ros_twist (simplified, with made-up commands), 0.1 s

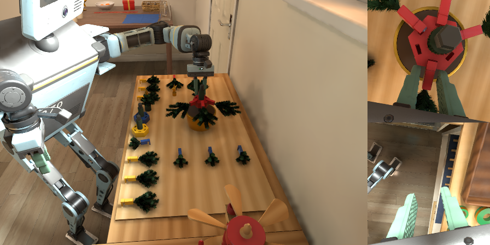R 383 -269 248, 0 0 -100, 79 -62 0, 34. L 514 383 151, 15 -25 -96, -85 -53 1, 24. Base. Camera 890 -481 700, -37 70 -61, 88 47 0

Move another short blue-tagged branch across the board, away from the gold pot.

right_twist: {linear: {x: 0.000, y: 0.000, z: 0.000}, angular: {x: 0.00, y: 0.00, z: 0.00}}
right_gripper: {position: 0.034}
left_twist: {linear: {x: 0.009, y: 0.005, z: 0.041}, angular: {x: 0.00, y: 0.00, z: 0.00}}
left_gripper: {position: 0.034}
cmd_vel: {linear: {x: 0.000, y: 0.000}, angular: {z: 0.00}}
